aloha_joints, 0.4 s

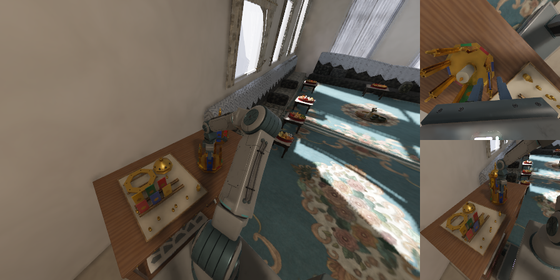R joints -103 -49 -128 100 -45 56 129, 460 -323 164, 0 0 -100, -71 70 0, 30. Torso joints 531. Base. Camera -13 121 795, 58 -54 -61, -68 -74 1
[-1.805, -0.855, -2.226, 1.738, -0.790, 0.972, 2.245, 0.27, 0.531, 0.000, 0.000, 0.000]

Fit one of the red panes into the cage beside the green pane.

[-1.767, -0.728, -2.075, 1.713, -0.681, 1.137, 2.114, 0.27, 0.531, 0.000, 0.000, 0.000]
